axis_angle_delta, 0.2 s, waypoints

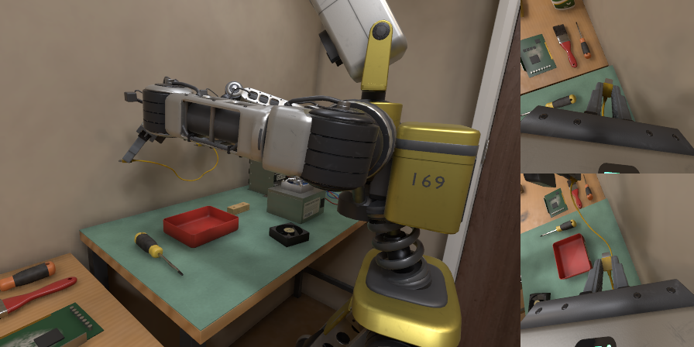R 580 -173 1053, 22 58 -79, 94 -35 0, 17. L 622 76 1030, 42 42 -80, 71 -71 0, 17. Base. Camera -34 590 1184, 44 -87 -23, -88 -46 5

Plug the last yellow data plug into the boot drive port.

right position: 0.6 -3.2 4.3; rotation: 0.00 0.00 -1.00 8.5; gripper: 0.1
left position: -1.1 -1.6 5.3; rotation: 0.00 0.00 -1.00 4.0; gripper: 0.0
base: 0.0 0.0 0.0
